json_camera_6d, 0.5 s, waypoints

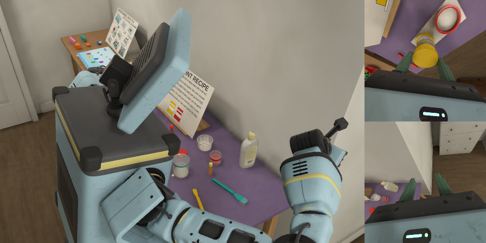R 437 87 942, 62 13 77, 66 45 -60, 50. L -207 -97 1782, -20 70 68, -51 52 -69, 61. Base. Camera 1127, 0 -79 -61
{"right": {"position": [0.437, 0.087, 0.942], "rotation": [0.429, -0.883, -0.190, 0.658, 0.449, -0.605], "gripper": 0.050}, "left": {"position": [-0.207, -0.097, 1.782], "rotation": [0.836, 0.486, -0.254, -0.510, 0.518, -0.687], "gripper": 0.061}, "base": [0.000, 0.000, 0.000]}

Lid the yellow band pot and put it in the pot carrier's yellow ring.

{"right": {"position": [0.436, 0.087, 0.941], "rotation": [0.428, -0.883, -0.190, 0.658, 0.449, -0.605], "gripper": 0.050}, "left": {"position": [-0.212, -0.086, 1.798], "rotation": [0.836, 0.487, -0.255, -0.511, 0.518, -0.686], "gripper": 0.051}, "base": [0.000, 0.000, 0.000]}
